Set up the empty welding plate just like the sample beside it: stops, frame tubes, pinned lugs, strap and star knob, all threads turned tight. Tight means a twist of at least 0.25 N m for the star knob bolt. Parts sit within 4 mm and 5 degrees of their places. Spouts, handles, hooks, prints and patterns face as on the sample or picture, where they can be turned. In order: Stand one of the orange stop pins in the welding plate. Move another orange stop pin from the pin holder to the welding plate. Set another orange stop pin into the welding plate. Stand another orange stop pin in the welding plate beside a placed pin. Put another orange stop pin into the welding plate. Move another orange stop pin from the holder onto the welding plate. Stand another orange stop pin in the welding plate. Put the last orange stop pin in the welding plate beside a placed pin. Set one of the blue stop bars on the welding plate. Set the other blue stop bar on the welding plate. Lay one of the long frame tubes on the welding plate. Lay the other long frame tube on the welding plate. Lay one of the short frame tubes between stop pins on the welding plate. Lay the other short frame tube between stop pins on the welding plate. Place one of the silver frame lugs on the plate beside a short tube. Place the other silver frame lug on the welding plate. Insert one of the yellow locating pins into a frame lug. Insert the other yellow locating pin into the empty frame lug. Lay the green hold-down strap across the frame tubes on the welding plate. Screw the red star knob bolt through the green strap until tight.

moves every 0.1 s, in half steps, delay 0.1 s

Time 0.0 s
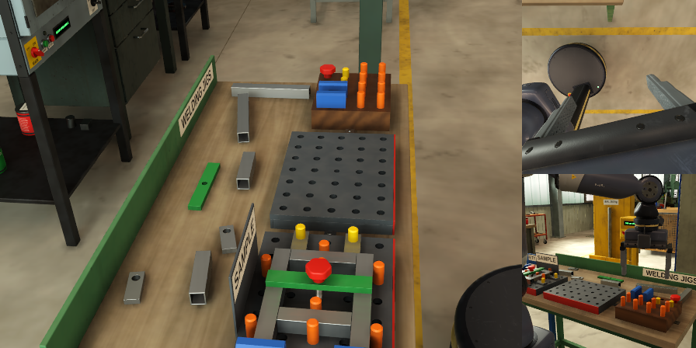C533 R632636667500600500488500599110e664555591

hold
B504499497
B514497489
B528494478
B540491469
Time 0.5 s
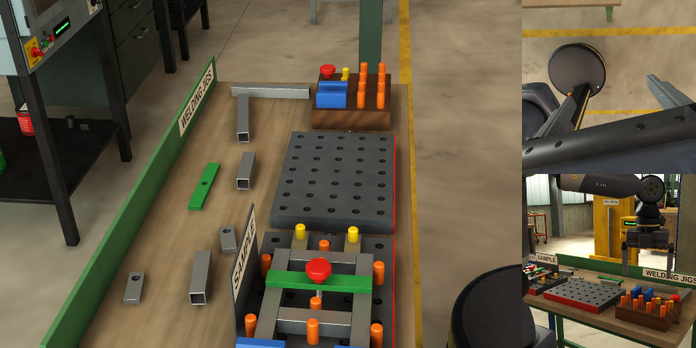C533 R631635669500600500490500600110e662555592

B550488461
B556486456
B558486454
B557486455
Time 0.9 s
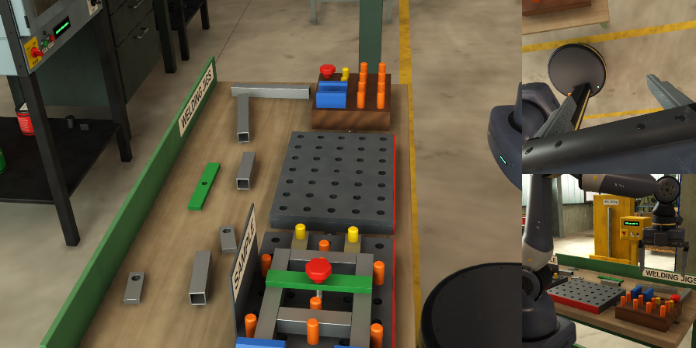C533 R619636678500600500502500600110e643555597

B552487459
B544489464
B534492473
B521495483
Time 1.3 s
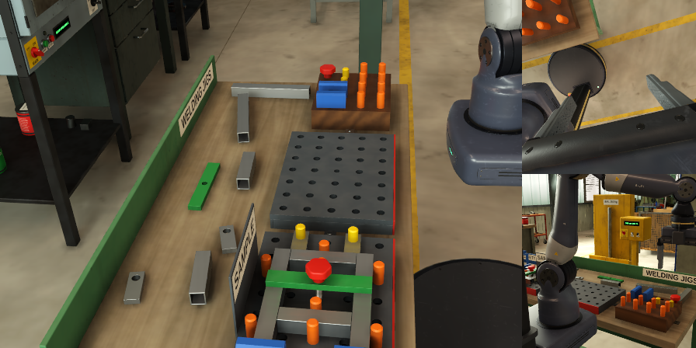C533 R609636689500600500514500599110e623555606

B508498493
hold
hold
R498500499
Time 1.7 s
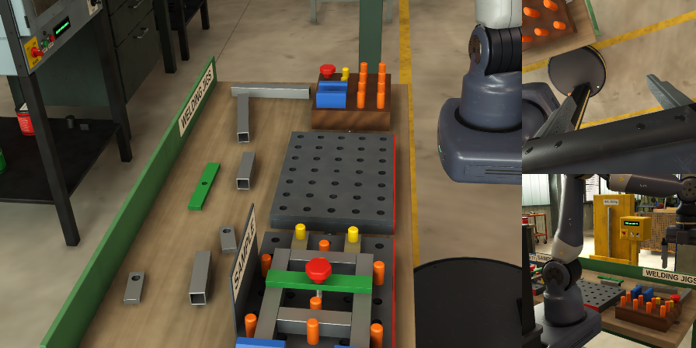C533 R609635691500600500516500599110e618555609

hold
hold
hold
R488506485500500500460
R473516468500500500460
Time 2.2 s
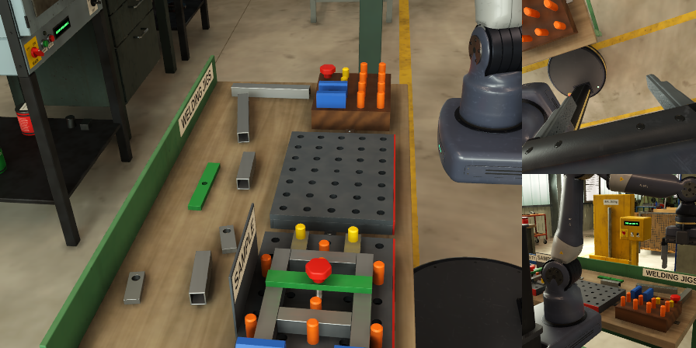C533 R608636691500600500516500599110e618555609

R456526450500500500460
R444532437500500500460
R438534430500500500460
R436536429500500500460
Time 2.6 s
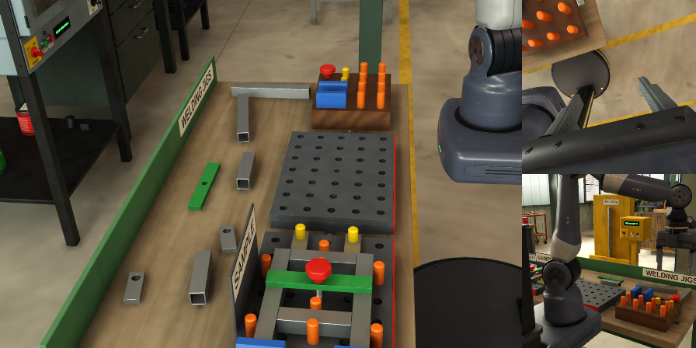C533 R598642679500600500516499599078e618553600

R436536429500500500462
R437536428
R437536428499500502500
R438538430
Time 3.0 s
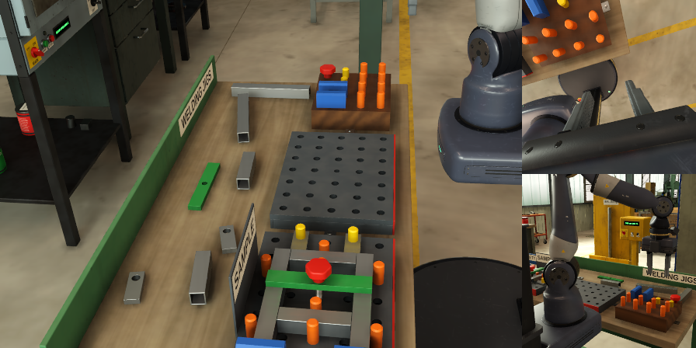C533 R583650663501600501516499599042e618553594

R438538430
R436536429
R436536429
R438536430
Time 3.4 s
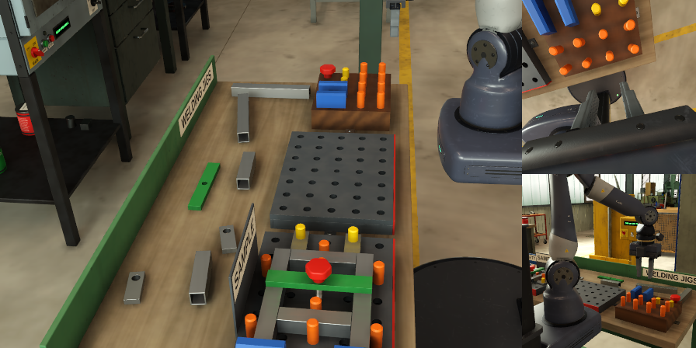C533 R571657649500600501516499599035e617553594

R437538432
R439542433
R441548437
R450552445
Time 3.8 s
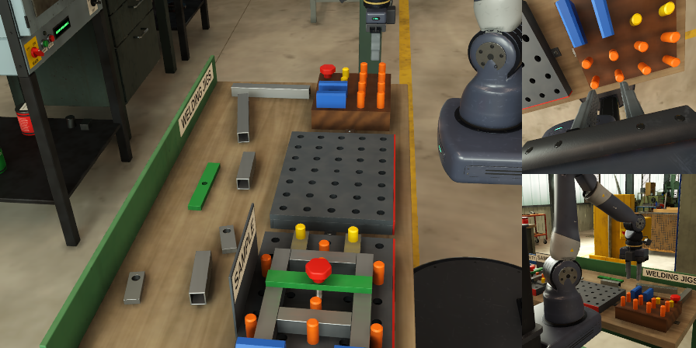C533 R556667632500600501516499599035e608554597

R467548464
R482540483
R493522496
hold
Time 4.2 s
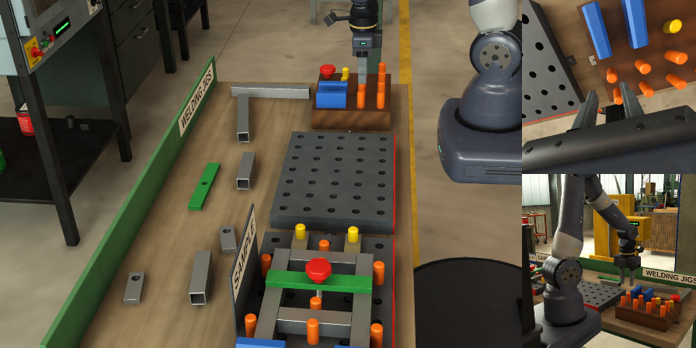C533 R549677625500600500516500599035e600555599

hold
hold
R502500501
hold
R502500501
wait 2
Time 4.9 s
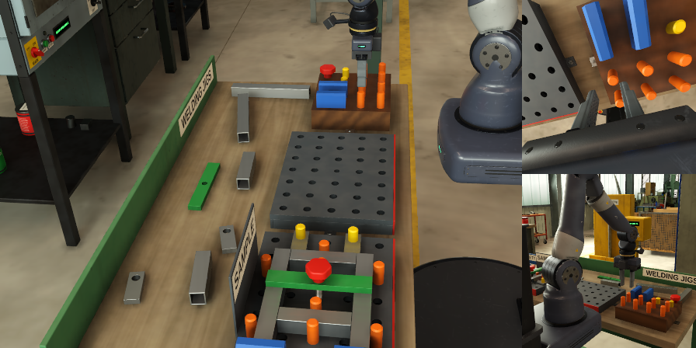C533 R549677625500600500516500599035e600555599

R501512506
R502526508
R501542510
R499550509500502500500
R498544506
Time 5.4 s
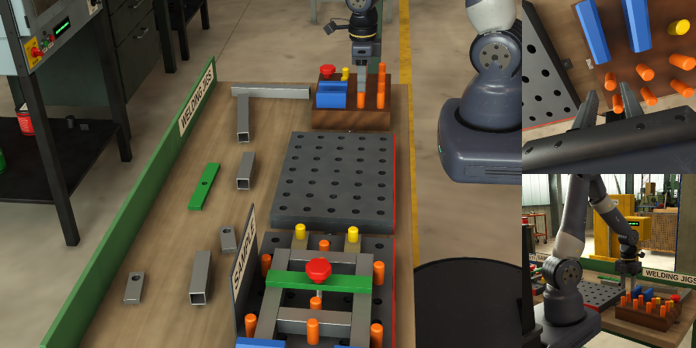C533 R550684627500600500516500599035e593558604

R501532503500500500474
R502518501
R500506500
hold
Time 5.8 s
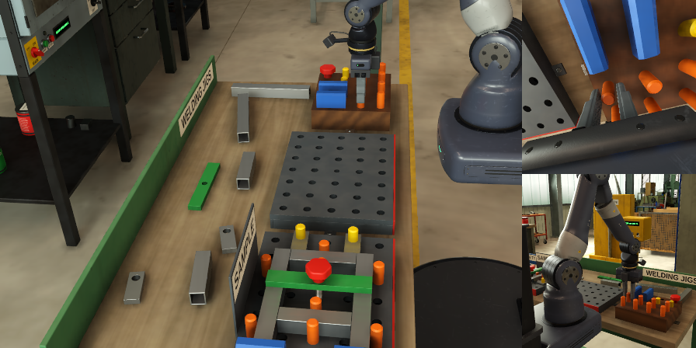C533 R549691627500600500517500599019e589560606

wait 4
R501500498
hold
hold
R500500500
hold
R500488500
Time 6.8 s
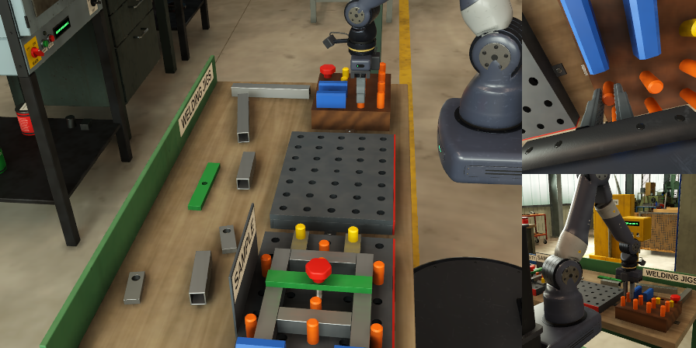C533 R549691627500600500517500599018e589560606

R500468500
R495450489
R484440470
R470446444500500500500
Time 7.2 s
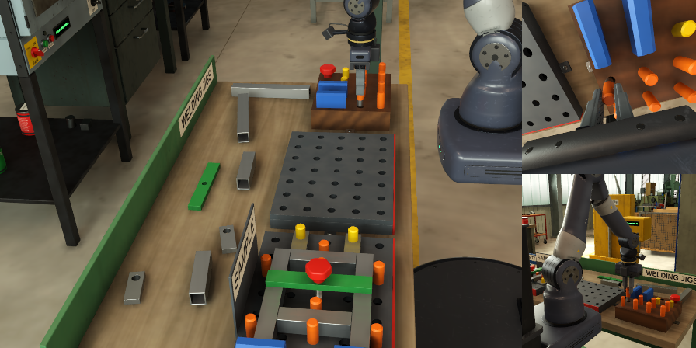C533 R547681624500600500517500599018e596556601

R459464425
R448480411
R446490407
R446496407
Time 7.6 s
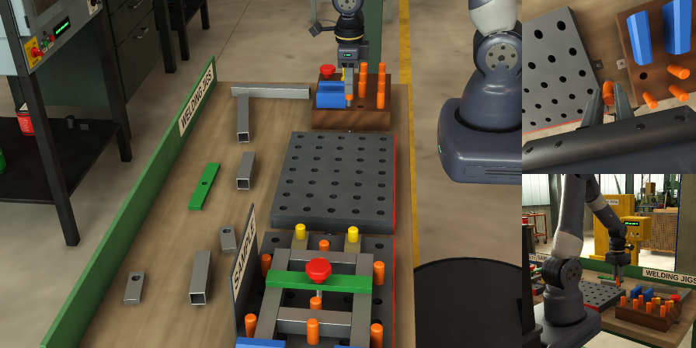C533 R538676608500600501517499599018e597556595

R446498407
R446500407
R446500407
R447500405
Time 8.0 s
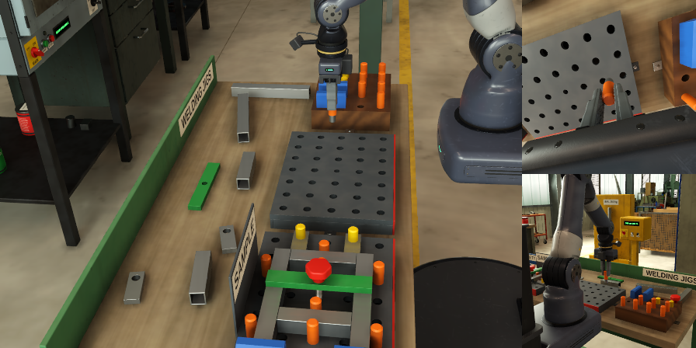C533 R525675585500600501517499599018e587559587

R446500407
R446500407
R445500406
R446504407
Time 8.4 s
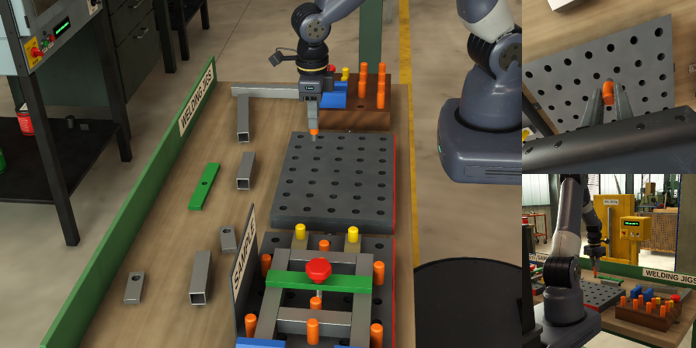C533 R513676564500600501517499599018e578564579

R446510407
R450522412
R455538420
R464548438
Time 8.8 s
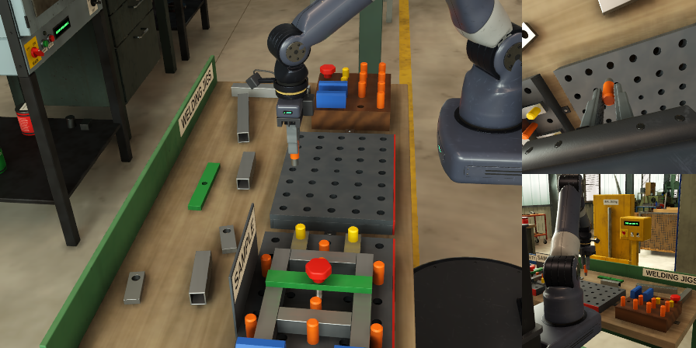C533 R503680546500600500517499599018e570570571

R480546468
R494532491
R500512500
hold
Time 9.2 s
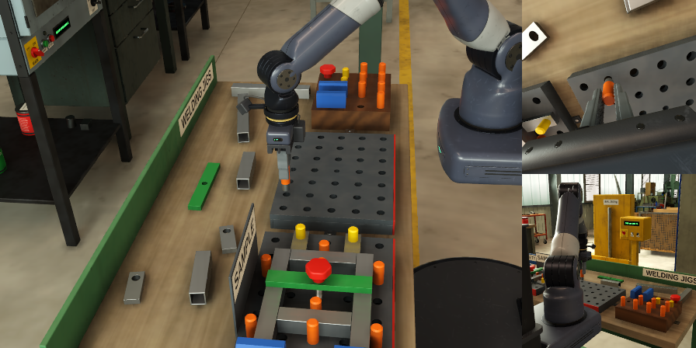C533 R499689539500600500517500599018e562578565

hold
R501498503
hold
R501498506
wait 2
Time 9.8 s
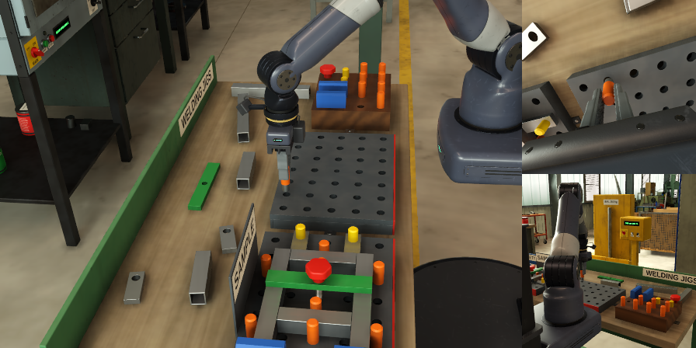C533 R499689539500600500517500599018e562578565

hold
R504504498
R503510495
R502516497
R502520501
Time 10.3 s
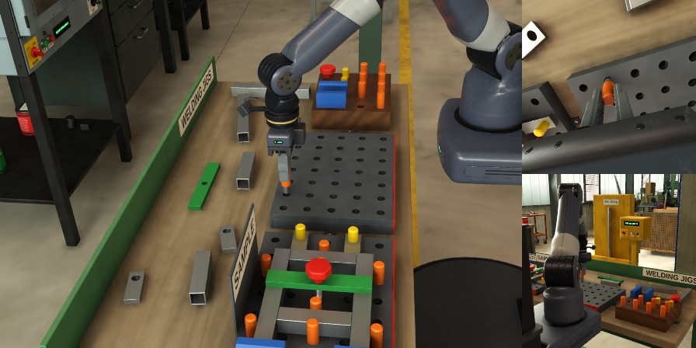C533 R499690539500600500517500599018e561579564

R503522502
R502520501
R502512501
hold
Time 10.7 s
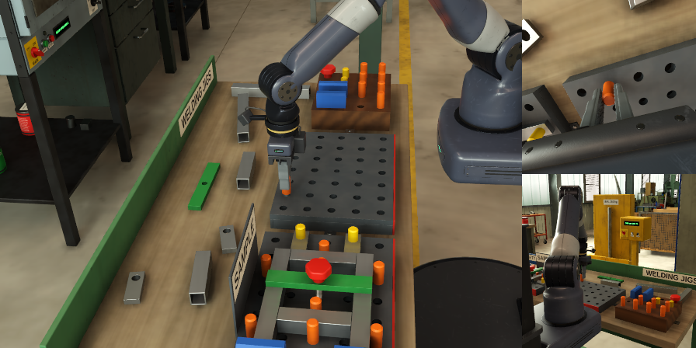C533 R499696539500600500517500599018e559581563

hold
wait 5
R504498501500500500510
R504498501500500500506
R502498501
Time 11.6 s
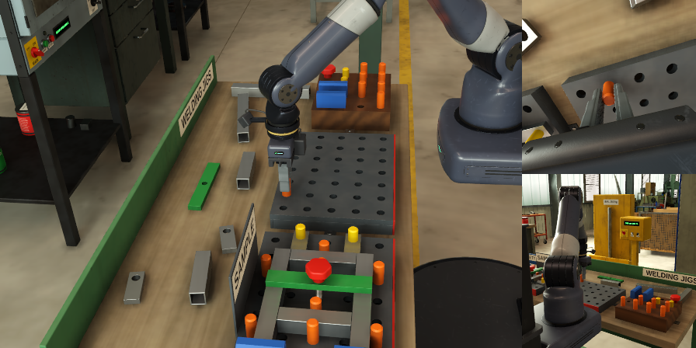C533 R499696538500600500517500599025e559581563

hold
R502486501500500500511
R503464502
R509444511
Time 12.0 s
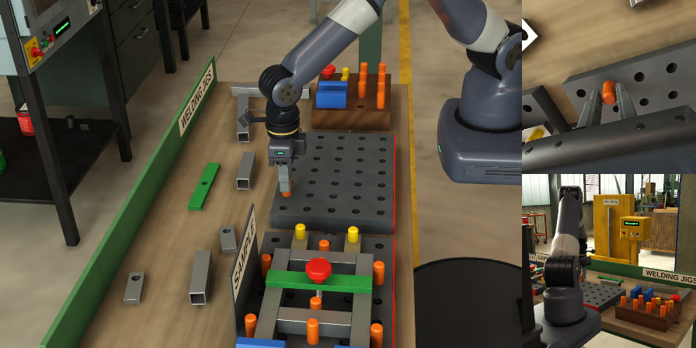C533 R499694538500600500517500599029e561580564

R520430528
R537436549
R554456571
R564474585
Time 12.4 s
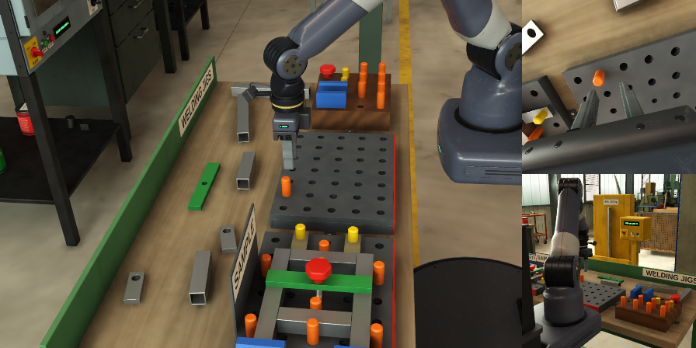C533 R505681546500600500517500599035e571569571

R566486589
R566494589
R565498591
R567498592
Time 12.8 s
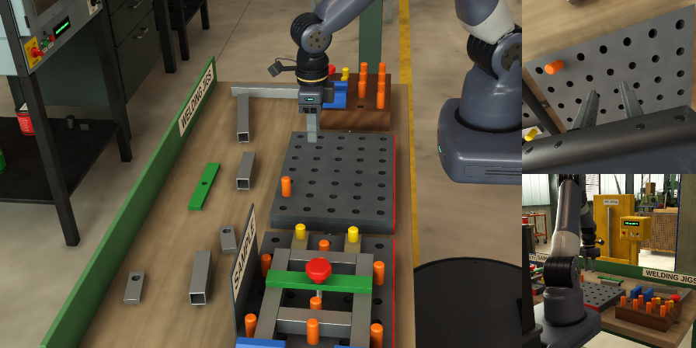C533 R519678565500600500517500599035e582561581

R566498589
R566500589
R566500589
R564500588
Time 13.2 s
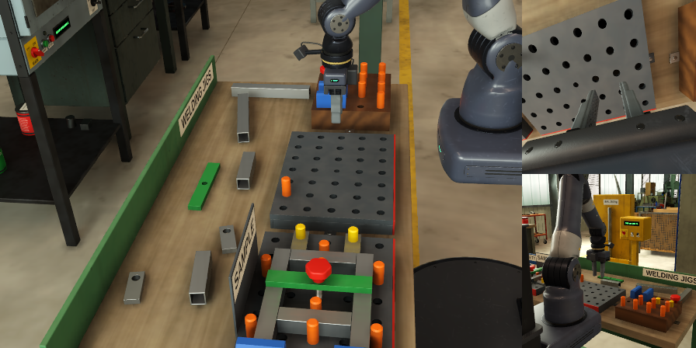C533 R532678583500600500517500599035e591557587

R564500588
R564500588
R566500589
R564502588
